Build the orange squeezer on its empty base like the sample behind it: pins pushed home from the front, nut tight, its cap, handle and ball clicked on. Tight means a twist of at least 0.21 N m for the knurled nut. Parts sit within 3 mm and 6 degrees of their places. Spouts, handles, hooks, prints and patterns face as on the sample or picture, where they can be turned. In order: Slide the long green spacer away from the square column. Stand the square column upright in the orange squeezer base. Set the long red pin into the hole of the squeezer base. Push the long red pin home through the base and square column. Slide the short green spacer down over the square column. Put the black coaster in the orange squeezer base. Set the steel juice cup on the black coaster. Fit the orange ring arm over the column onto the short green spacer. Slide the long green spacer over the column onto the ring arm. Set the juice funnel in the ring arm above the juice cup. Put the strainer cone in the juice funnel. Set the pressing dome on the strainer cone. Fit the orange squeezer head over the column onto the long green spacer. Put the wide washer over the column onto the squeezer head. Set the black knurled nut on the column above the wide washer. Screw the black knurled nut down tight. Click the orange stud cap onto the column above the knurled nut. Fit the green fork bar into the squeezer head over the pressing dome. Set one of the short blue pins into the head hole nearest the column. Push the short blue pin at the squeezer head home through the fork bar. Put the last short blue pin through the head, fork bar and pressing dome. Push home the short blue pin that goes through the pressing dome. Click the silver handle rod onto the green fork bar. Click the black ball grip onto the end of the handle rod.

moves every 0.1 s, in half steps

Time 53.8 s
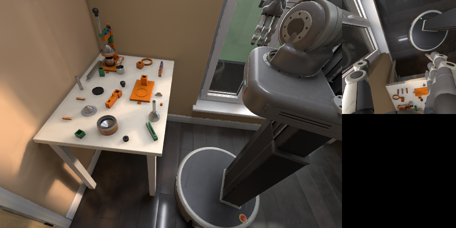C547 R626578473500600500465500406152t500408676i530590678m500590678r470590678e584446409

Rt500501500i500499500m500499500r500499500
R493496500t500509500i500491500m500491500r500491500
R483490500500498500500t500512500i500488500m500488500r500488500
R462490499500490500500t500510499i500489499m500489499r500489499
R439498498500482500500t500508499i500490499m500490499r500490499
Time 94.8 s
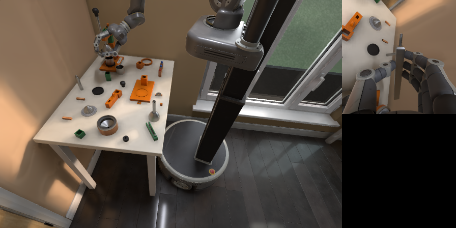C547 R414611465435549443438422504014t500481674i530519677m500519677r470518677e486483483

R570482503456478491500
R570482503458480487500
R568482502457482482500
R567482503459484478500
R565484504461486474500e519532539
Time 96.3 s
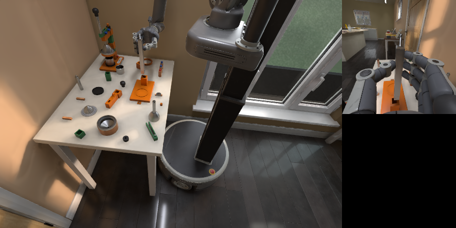C547 R469602466475507403403500525014t500481674i530519677m500519677r470518677e504502512

R516520501
R506514501
hold
hold
hold
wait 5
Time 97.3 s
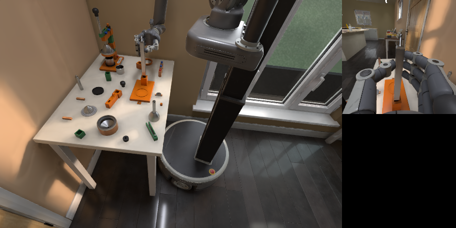C547 R471604466476507403403499524014t500481674i530519677m500519677r470518677e504504513

R501504502496498501500
R501508502492496503500
R501510502494496502500
R498508501
R500506500
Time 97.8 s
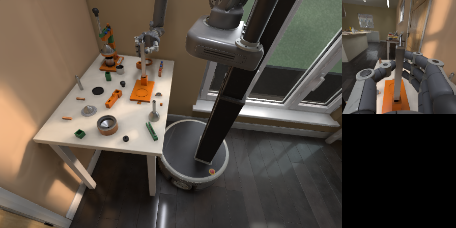C547 R471606466478503402402499522014t500481674i530519677m500519677r470518677e504509514

R500506500
R500510500
R500514500
R502512499
R502506499
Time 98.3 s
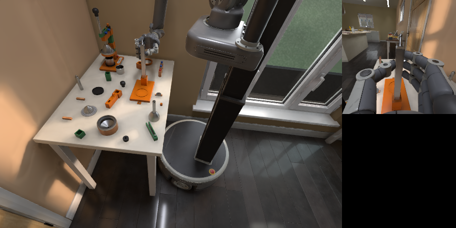C547 R471609466478503403402499522014t500481674i530519677m500519677r470518677e503512514

R500502500
hold
hold
R500510500
R500524500
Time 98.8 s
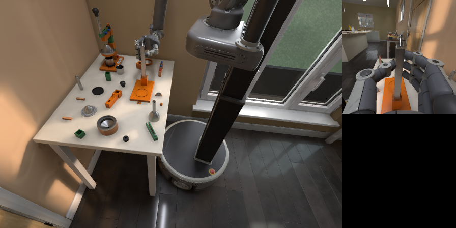C547 R471610466478503403402499522014t500481674i530519677m500519677r470518677e503513515

R499534498
R500536497
R502534499
R502526499
R500518500t500526488i500483493r500483493
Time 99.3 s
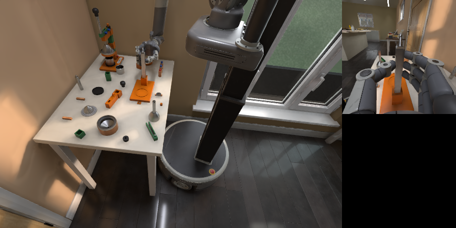C547 R471620466478503403402499522014t500481674i530519677m500519677r470518677e502522515

R500512500
hold
hold
Rt500521490i500489496m500485494r500490496
Rt500509499i500500501m500496500r500500501
Rt500484508i500534508m500524507r500534508
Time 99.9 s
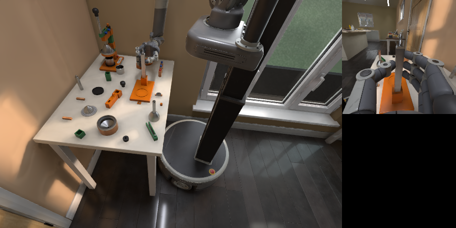C547 R471621466478503403402499522016t500481675i530521678m500520678r470521678e502523515

Rt500451509i500584495m500554506r500584495
Rt500435503i500593480m500557502r500594481
Ri500561479m500544495r500559480
R500500500t500465491i500530482m500526493r500523487
Rt500481493i500514489r500513490
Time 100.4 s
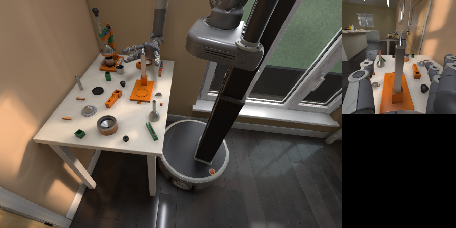C547 R471621466478503403402499522148t500415679i530619662m500587680r470615665e502523515

Rt500489496r500511491
Rm500502499
R500492500t500505499m500494500
R500472500t500512500m500488500
R500450500503502498500t500510499m500489500
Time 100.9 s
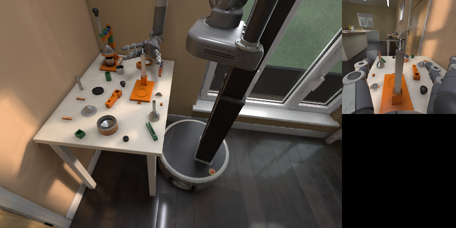C547 R471617466478503403403499522141t500417677i530625657m500581679r470624657e502521515

R502434499507506490500t500509499m500490499
R503432500513508483500t500507499m500489499
R506446505517510483500t500507500m500489500
R510462510519508481500t500507500m500488500
R514474515519508481500t500507499m500487500
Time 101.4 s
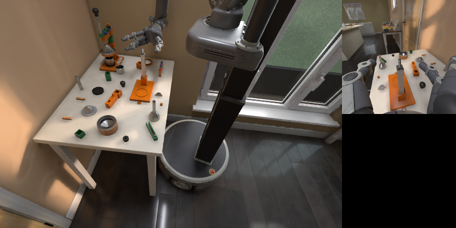C547 R472603468471521407406511531113t500428676i530625657m500563678r470625657e503495508

R517480520521506482500t500507499m500488500
R521484525523506481500t500508499m500488500
R524488529529506479500t500508500m500488500
R531496535538504477500t500509500m500488500
R533500538544502475500t500510500m500488500
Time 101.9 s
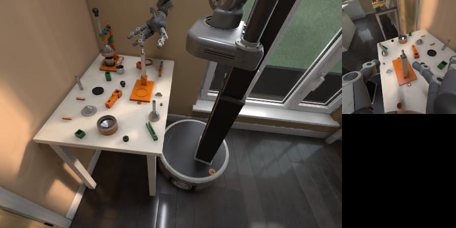C547 R478601475472548417411519541086t500437676i530625657m500546678r470625657e503476496

R534504539549498476500t500510500m500488500
R533508538554496475500t500510500m500488500
R531512535555494477500t500510500m500489500
R527516530553490481500t500512500m500495500
R525520527550488483500t500512500m500496500
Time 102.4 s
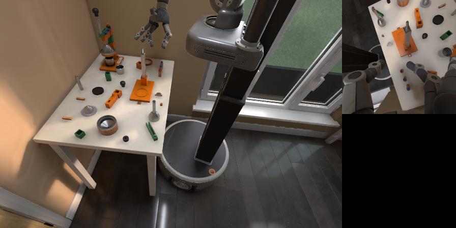C547 R488605486490588453413515547053t500454676i530625657m500530678r470625657e501459473

R521524522548488484500t500512500
R517528517546486485500t500512500
R514532512548486487500t500502500m500497500
R509534508546484488500t500511497i500496504m500480494r500496504
R508536504546484488500t500505500i500499500m500501500r500501500
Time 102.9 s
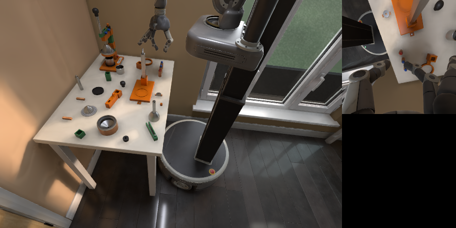C547 R493613491504600493409507541028t500467675i530623658m500519676r470624658e496456454

R506538501547482490500i500500499m500505501
R503540498548482492500t500501501i500502498r500501499
R502540496548482492500
R502540493546480491500r500501499e452546456
R500544490548478492500e438568444
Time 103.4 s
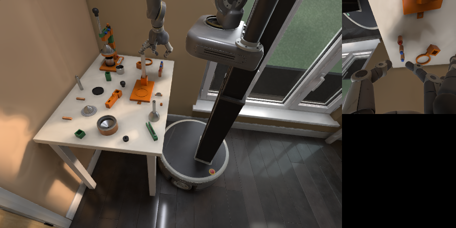C547 R494624492510592537404499527035t500469676i530625657m500527678r470623658e485463440

R497548490552476494500r500502498e425594426
R499550488552476496500e425614429
R500550487548476497500e432626438
R503554490540482497500e443626443
R501556492529488499500r500503497
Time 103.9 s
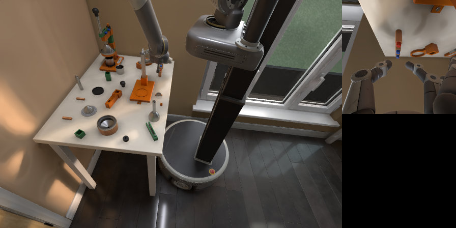C547 R493637491502568573400496507035t500469676i530625657m500528678r470623659e467493423

R502542493514492499500
R502518496504496499500
hold
hold
hold
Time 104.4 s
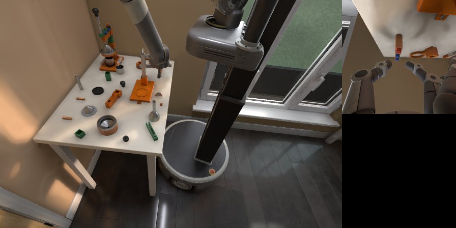C547 R494640490501565576400496504035t500469676i530625657m500528678r470623659e464503418

R498500501
R495500504 B498500500
R491500504 B495500500
R488498504 B493500500
R486498505 B491500500
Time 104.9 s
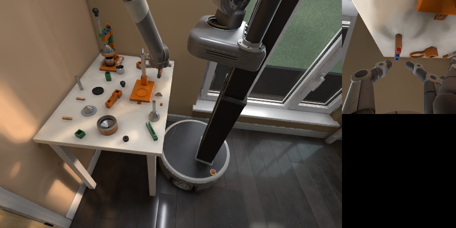C547 R493640490501565576400496504035t500469676i530625657m500528678r470623659e466502418

R480500507 B490500500
R477500509 B488500500
R476500511 B487500500
R476500511 B486500500
R473500510 B485500500
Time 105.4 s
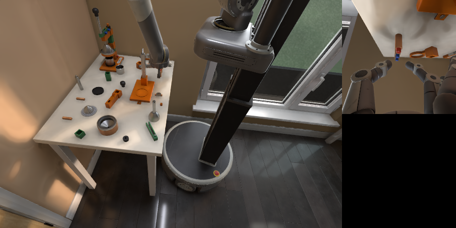C547 R493640490501565576400496504035t500469676i530625657m500528678r470622659e473501417

R470500510 B484500500
R473500510 B485500500
R473500510 B485500500
R471500511 B485500500
R473498510 B485500500
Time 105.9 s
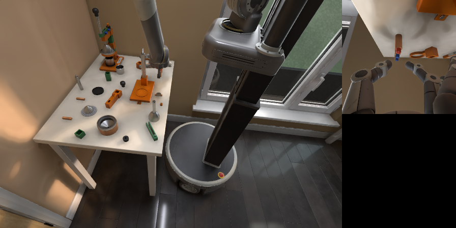C547 R493640490501565576400496504035t500469676i530625657m500528678r470622659e481500417

R476498508 B487500500
R476500508 B488500500
R479500508 B489500500
R485500506 B491500500
R489500506 B493500500
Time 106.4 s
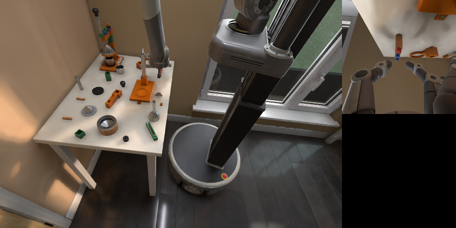C547 R494640490501565576400496504035t500469676i530625657m500528678r470622659e487499416

R491502504 B495500500
R494500502
B499500500
hold
hold
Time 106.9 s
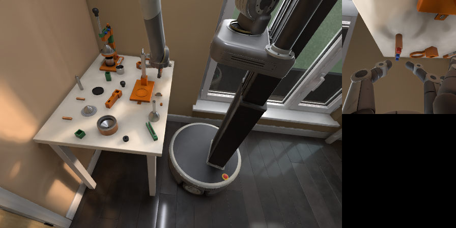C547 R493640490501565576400496504035t500469676i530625657m500528678r470622659e488499416

hold
hold
hold
R500500503503500500500
hold
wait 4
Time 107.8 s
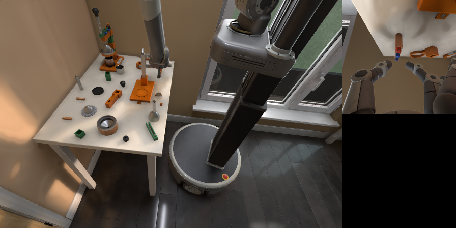C547 R493640490501564577400496504035t500469676i530625657m500528678r470622659e488500415

R500518500
R500534500
R500538500
R499532498
R502524499499500498500
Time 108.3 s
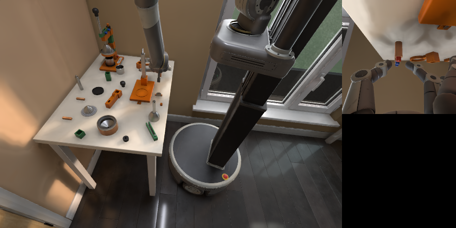C547 R493648490501564577400496504035t500469676i530625657m500528678r470622659e486507416

R500518500
hold
hold
hold
hold
Rt500504500m500496500r500502498
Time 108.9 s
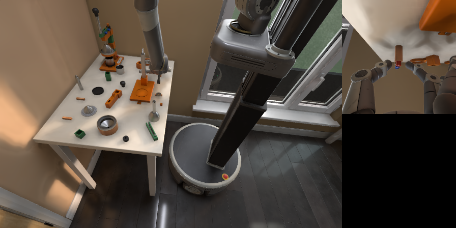C547 R493650490501564577400497504035t500469676i530625657m500528678r470622659e485509416

Rt500511500m500489500
Rt500511500m500488500
Rt500512500m500489500
Rt500504499i500499501m500493498
Rt500515494i500494505m500477489r500500499
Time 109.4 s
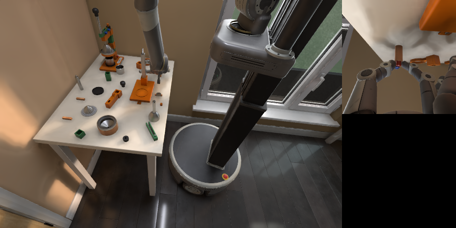C547 R493650490501564577400497504012t500481676i530625657m500516678r470621660e485509416

Rt500525487i500493506m500463478r500496503
Rt500528486i500492506m500460476r500493505
R500498500t500529485i500492506m500458474r500494504
R502482499t500530484i500492506m500456471r500497502
R502462499i500492505r500499500
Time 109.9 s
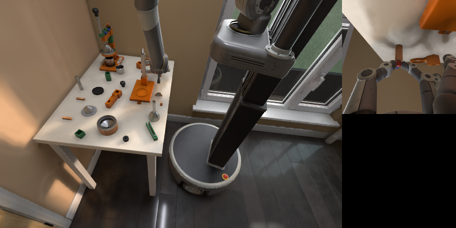C547 R493648490501564577400497504007t500483675i530613666m500513676r470607671e485508416

R500448500i500492505m500456472
R501440502498502501500i500492505
R504446502490506500500i500492505r500504497
R510458503482512496500i500492504
R510472507479512495500i500493504
